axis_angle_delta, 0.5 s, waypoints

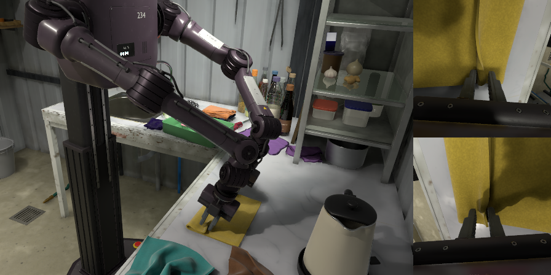R 449 -36 27, -34 -5 -94, 93 13 -34, 20. L 425 162 27, -34 -5 -94, -93 -14 34, 20. Camera 836 -714 676, -47 78 -42, 85 53 5

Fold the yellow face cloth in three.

right position: 4.6 0.6 1.3; rotation: 0.13 -0.99 0.00 18.2
left position: 4.7 0.4 1.2; rotation: 0.14 -0.99 -0.01 18.1
